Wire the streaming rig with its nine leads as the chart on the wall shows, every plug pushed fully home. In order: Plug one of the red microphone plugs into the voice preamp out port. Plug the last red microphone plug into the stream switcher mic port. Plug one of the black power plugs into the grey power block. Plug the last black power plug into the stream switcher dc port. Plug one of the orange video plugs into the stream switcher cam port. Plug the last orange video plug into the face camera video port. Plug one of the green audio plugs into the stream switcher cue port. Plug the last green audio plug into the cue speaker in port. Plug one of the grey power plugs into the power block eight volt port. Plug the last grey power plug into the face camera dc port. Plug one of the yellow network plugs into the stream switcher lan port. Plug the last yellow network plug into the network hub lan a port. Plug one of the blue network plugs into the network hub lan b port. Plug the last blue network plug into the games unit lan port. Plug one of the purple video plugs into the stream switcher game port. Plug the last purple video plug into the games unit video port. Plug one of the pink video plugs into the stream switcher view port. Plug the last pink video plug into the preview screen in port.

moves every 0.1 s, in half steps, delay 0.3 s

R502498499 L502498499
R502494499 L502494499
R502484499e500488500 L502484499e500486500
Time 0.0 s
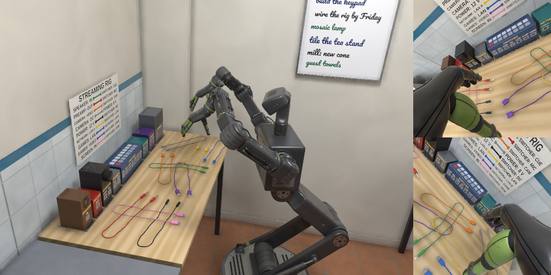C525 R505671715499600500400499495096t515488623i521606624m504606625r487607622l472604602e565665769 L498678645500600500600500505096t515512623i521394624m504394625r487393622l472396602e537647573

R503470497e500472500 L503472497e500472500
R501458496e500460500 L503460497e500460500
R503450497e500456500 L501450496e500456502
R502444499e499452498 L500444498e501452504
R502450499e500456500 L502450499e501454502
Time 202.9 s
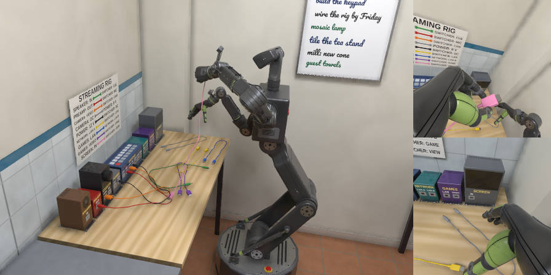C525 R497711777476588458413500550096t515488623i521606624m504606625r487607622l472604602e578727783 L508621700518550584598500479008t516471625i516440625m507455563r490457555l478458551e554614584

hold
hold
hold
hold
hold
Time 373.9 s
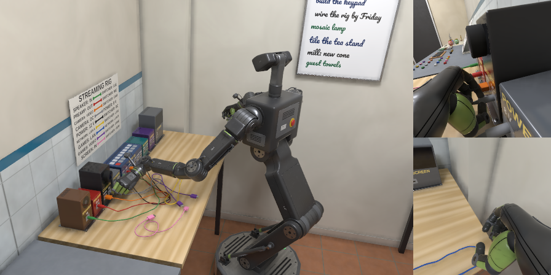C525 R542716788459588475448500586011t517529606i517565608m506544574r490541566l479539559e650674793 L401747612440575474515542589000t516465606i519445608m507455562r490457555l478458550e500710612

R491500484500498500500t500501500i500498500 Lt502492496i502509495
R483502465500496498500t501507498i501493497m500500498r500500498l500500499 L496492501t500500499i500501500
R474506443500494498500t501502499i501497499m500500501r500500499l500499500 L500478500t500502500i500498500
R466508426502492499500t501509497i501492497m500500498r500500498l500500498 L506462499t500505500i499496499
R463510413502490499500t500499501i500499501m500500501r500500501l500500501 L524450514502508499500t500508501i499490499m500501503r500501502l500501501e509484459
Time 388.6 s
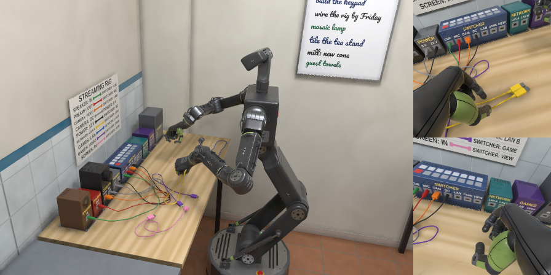C525 R463721710483590460408500539011t517529607i517565608m506544574r490540566l479539560e528692788 L484740658506591541599500485004t515467624i516440625m506456575r490460566l478461560e548697570

R532490600498504500500
R532488600498504501500
R529488595498504501500
R527490588496504501500
R522492573
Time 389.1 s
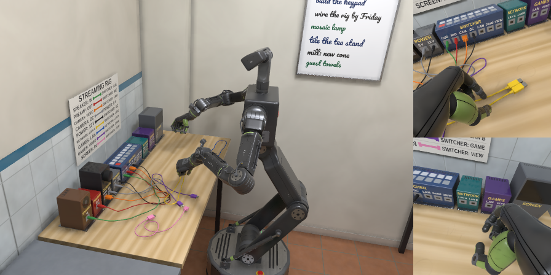C525 R470718737480589459410500544011t517529607i517565608m506544574r490540566l479539560e547685808 L486741658506591540599500484004t515467624i516440625m506456575r490460566l478461560e548697570

R516494553
R512494529500502500500
R506496512
hold
hold
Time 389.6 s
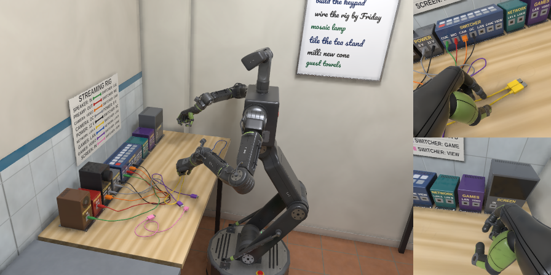C525 R477716758478588457411500546011t517529607i517565608m506544574r490540566l479539560e566676819 L486741658506591540599500484004t515467624i516440625m506456575r490460566l478461560e548697570

hold
hold
R502498499
R503498497
hold
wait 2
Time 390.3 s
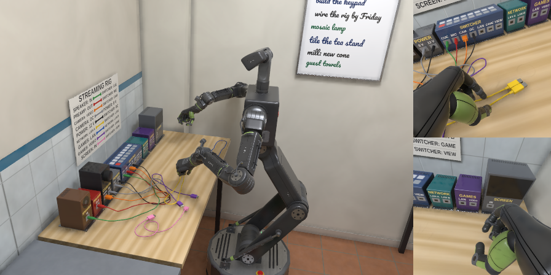C525 R477716760478588458411500546011t517529607i517565608m506544574r490540566l479539560e568676819 L486741658506591540599500484004t515467624i516440625m506456575r490460566l478461560e548697570

L499510504500496500500
L496524509500494498500
L495532511500492498500
L493532511500492500500
L496528507500494500500
L499526504500496500500
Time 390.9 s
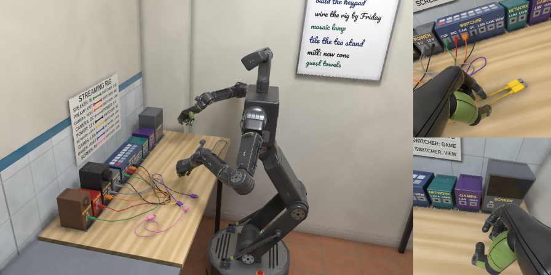C525 R477716760478588458411500546011t517529607i517565608m506544574r490540566l479539560e568676819 L485744659506591540599500486004t515467624i516440625m506456575r490460566l478461560e549700572

L501522502
L503518503
L502508509
L500502516
L501498521
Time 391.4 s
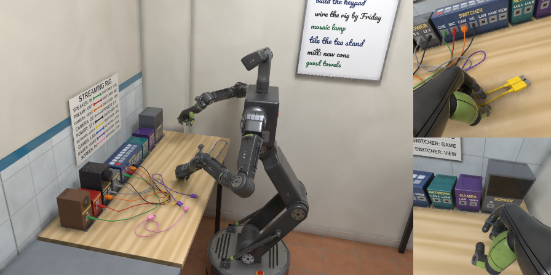C525 R477716760478588458411500546011t517529607i517565608m506544574r490540566l479539560e568676819 L484752661505591540600499491004t515467624i516440625m506456575r490460566l478461560e550706576

L503498521
L503498521
L502498519
L502498511
hold
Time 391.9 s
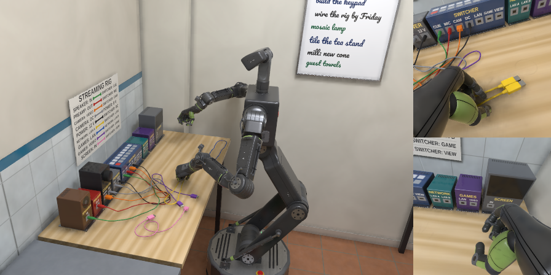C525 R477716760478588458411500546011t517529607i517565608m506544574r490540566l479539560e568676819 L484753666504591540600499491004t515467624i516440625m506456575r490460566l478461560e550710580

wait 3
L502500499
hold
hold
L503498507
L502498517
L503498523
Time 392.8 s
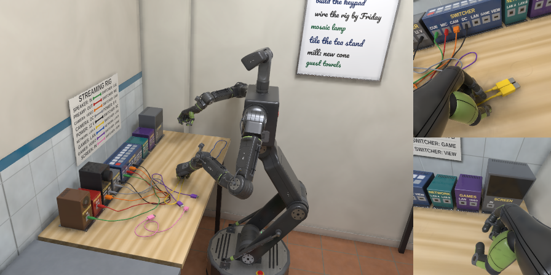C525 R477716760478588458411500546011t517529607i517565608m506544574r490540566l479539560e568676819 L484753668504591540600499491004t515467624i516440625m506456575r490460566l478461560e549712582

L503498521
L503498521
L502498517500498502500
L502498511
hold
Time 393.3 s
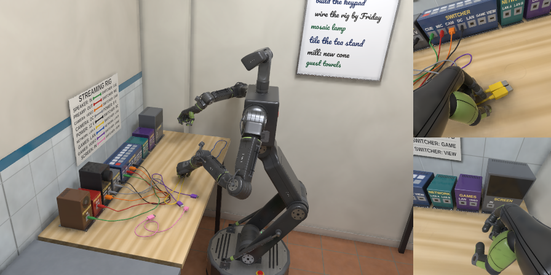C525 R477716760478588458411500546011t517529607i517565608m506544574r490540566l479539560e568676819 L485753673504591540600499491004t515467624i516440625m506456575r490460566l478461560e548715586

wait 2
Lt500495500i500504500
hold
Lt499495500i500505500
Lt500495500i501505500
Lt500496500i501505500
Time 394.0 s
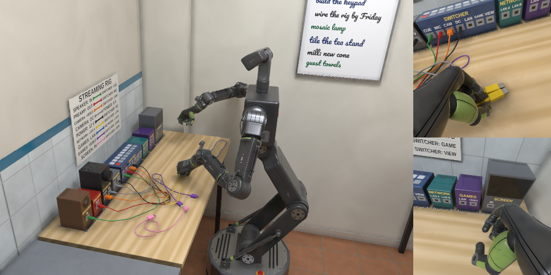C525 R477716760478588458411500546011t517529607i517565608m506544574r490540566l479539560e568676819 L484753675503591540600500491003t515466624i516440625m506456575r490460566l478461560e548717588

Lt500498500i500502500
Lt500492497i501509497m500500499r500500499l501500499
Lt500490497i501510497m501500497r500500497l501500498
Ll500500497
Lm500500497r500500497
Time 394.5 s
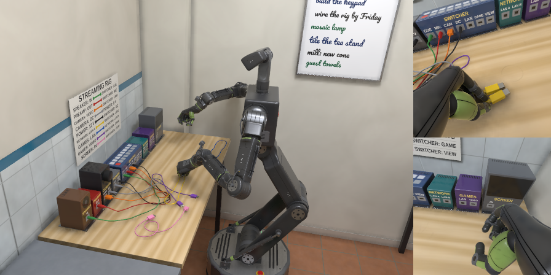C525 R477716760478588458411500546011t517529607i517565608m506544574r490540566l479539560e568676819 L485753675503591540600500491000t515462625i516445626m506456575r490460566l478461560e548717588

Lm500500497r500500497l500500498
Li502509497m500500497r500500497l501499498
Lm500500497r500500497l501499498
L503500495502498500500m500500497r500499498l500499498
L506500483502494500500t500490497m500500497r500499498l500500498
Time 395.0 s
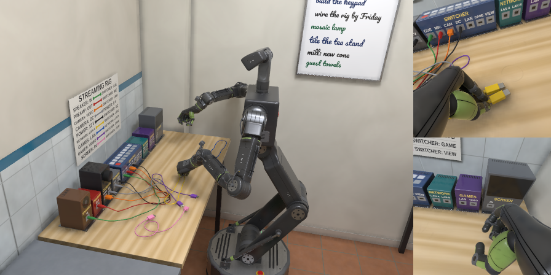C525 R477716760478588458411500546011t517529607i517565608m506544574r490540566l479539560e568676819 L484753675503591540600500491000t515461625i516446626m506456570r490460562l479461556e548717588

L508498475500492500500e512488482
L509498471500490500500i501510497m500500498r500499499l500499498
L508498473500488500500l500499499
L510498474500484500500m500500501
L516498477500478500500m500500501l500500501
